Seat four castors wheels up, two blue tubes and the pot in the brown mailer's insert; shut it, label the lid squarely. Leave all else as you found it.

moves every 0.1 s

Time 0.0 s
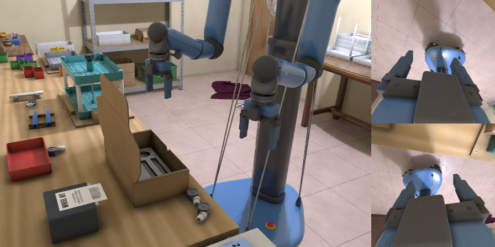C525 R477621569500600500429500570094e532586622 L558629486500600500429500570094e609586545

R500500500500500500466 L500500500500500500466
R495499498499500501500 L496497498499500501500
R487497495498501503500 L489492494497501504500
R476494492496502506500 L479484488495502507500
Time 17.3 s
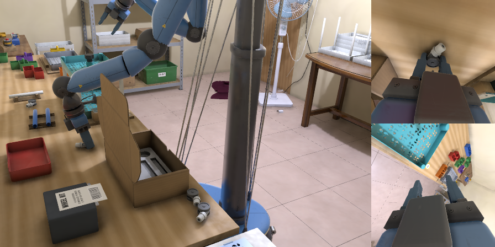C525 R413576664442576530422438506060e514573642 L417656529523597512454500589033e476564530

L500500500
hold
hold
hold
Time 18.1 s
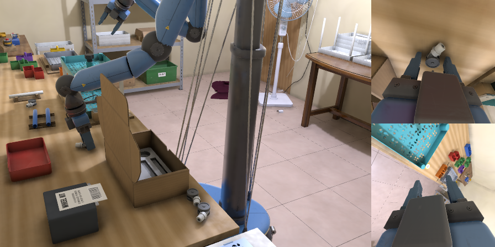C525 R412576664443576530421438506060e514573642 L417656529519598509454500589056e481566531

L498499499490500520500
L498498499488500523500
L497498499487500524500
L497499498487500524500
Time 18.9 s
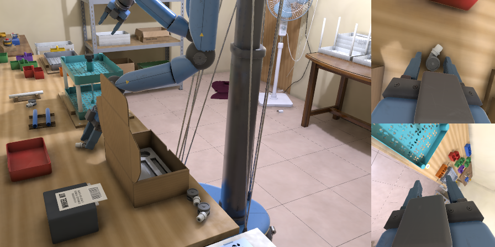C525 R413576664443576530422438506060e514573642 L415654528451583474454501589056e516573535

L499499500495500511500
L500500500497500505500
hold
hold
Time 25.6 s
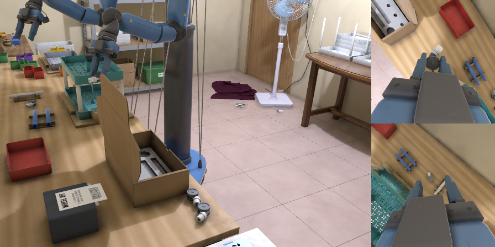C525 R324585642483579441402496522056e402570709 L424600555483581443404500529033e493573638

B505463534
B504468529
B503473525
B502479519
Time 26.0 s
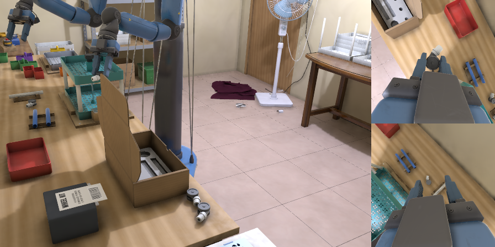C525 R319585637489579440401496513056e389570710 L425600559488581442402500521033e486573648

B502485514
B501491508
hold
hold
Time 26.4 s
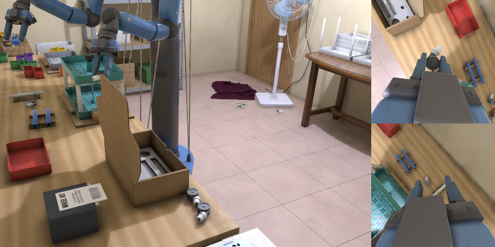C525 R317585636490579439401496511056e385570711 L425600560489581442402500519033e484573652

R502500500
R503508501500499500500
R503518502499499499500
R504530504499498498500
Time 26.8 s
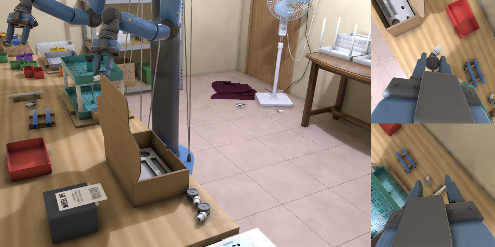C525 R319590636491578439401497510056e387571712 L426600560489581442402500519033e484573651

R506541507499498498500
R507546508499498499500
R508548508499498499500
R509548508499499499500
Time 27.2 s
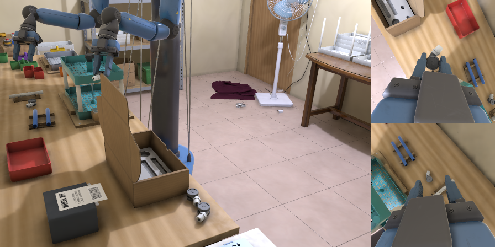C525 R322611639495578437400499507056e392572716 L426600560489581442402500519033e484573651

R509548509
R509546508499499500500
R509542506
R508532505499500500500
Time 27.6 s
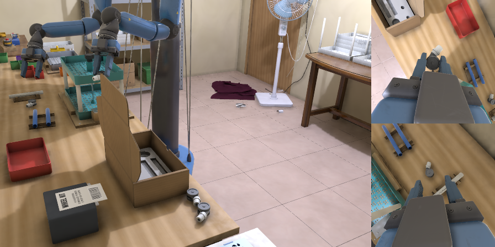C525 R326630642496577436400500506056e396573719 L426600560489581442402500519033e484573651

R506520503
R503509501
hold
hold
hold
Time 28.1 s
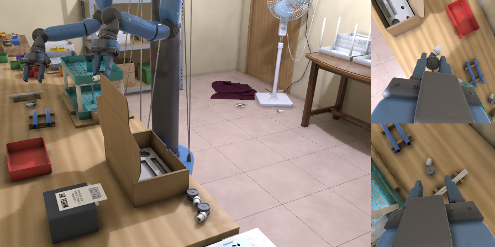C525 R327634643496577436400500506056e397573719 L426600560489581442402500519033e484573651

hold
hold
R499499500
hold
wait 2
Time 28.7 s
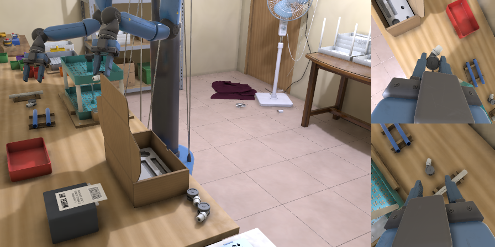C525 R327634643496577436400500506056e397573719 L426600560489581442402500519033e484573651

R502507494
R504516487
R505525479500501500500
R506532474
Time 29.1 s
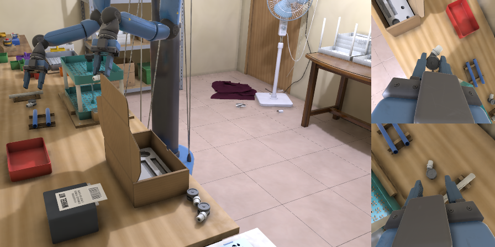C525 R328642636496577436400500507056e395572717 L426600560489581442402500519033e484573651

R504531475
R501525479
R500519484
R500513489
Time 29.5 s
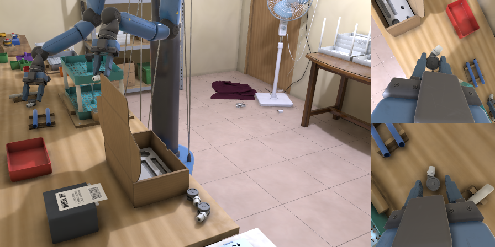C525 R329653627496577436400500507056e387570709 L426600560489581442402500519033e484573651

R500507494
hold
hold
hold
R500499501500501500470 L502501500499504496500
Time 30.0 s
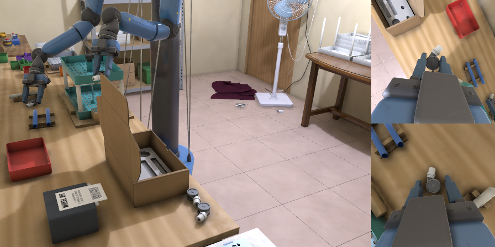C525 R329654626495577436400500507056e385570708 L426600560489581442402500519033e484573651

L503503499498509491500
R500500500500500500500 L505504498498515486500
L507505498497519481500
L508506498497522478500
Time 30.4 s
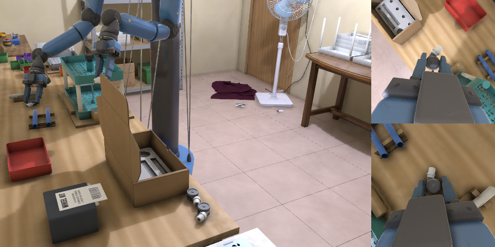C525 R329654626495577436400500507035e386570708 L428602559493580441410521539033e484573652

L508506498497523477500
L508505497497523476500
L508505497498524476500
L507504497499524476500
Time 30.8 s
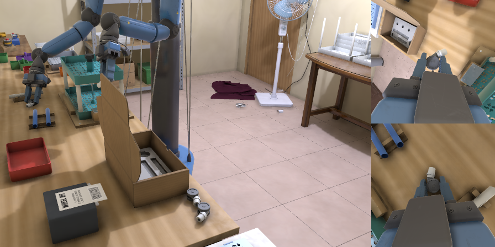C525 R329654626495577436400500507033e386570708 L431604558500579439442550565033e484573652

R500498500500500500490 L508504497499523476500
R500490499 L508504497499523476500
R500481499 L507504497500523475500
R499470497500500499500 L507503497500523475500
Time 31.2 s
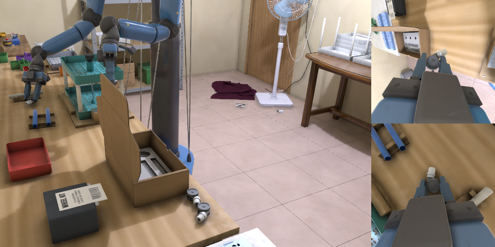C525 R328650626495577436400500507033e387570709 L434606557507577437490564576033e484573652

R497462493 L508503497500523476500
R493458485501500497500 L508503497501522475500
R491457477503501496500 L507502497502522475500
R489457474503502496500 L505502496502522475500
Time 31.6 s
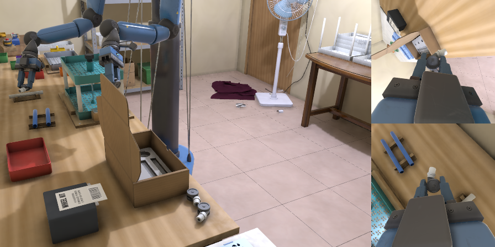C525 R326632620497578438400503508033e386570708 L438608555514574434539557572033e484573652

R490460476503502497500 L506502496502522475500
R493470482503502498500 L506501496503522475500
R496479488502502498500 L507501497503522474500
R499489494 L506500497503521474500
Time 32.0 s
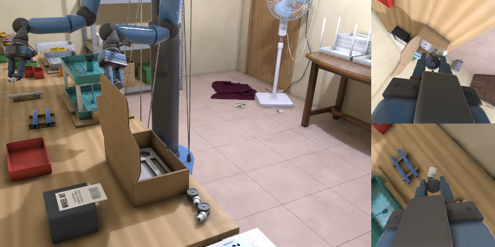C525 R322619611498581441401507512033e381567701 L440609553519570431579531554033e484573652

L506500498504521474500
L505500497504520475500
L504500497504518477500
L503499498503513483500
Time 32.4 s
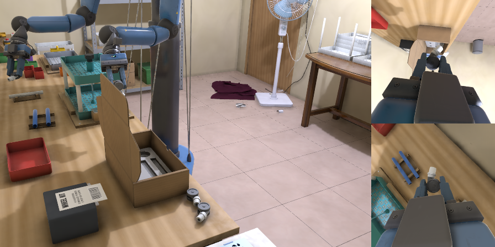C525 R322618611499581441401507512033e381567701 L443609552524566429596495527033e484573651

L502500499502509489500
L501500500501505494500
hold
hold
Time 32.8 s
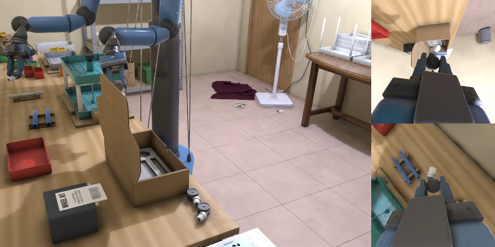C525 R322618611499581441401507512033e381567701 L443609552525565428597484519033e484573652

hold
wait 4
B501501500
L499500500 B504507500
B509517499
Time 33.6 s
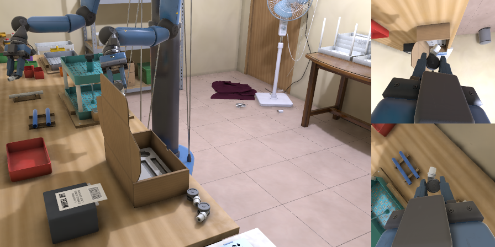C525 R323618610499581441401507512033e381567700 L443608551525564428597484519033e484573650

L501501498 B513527498
B517535498
B521541498
B524547498
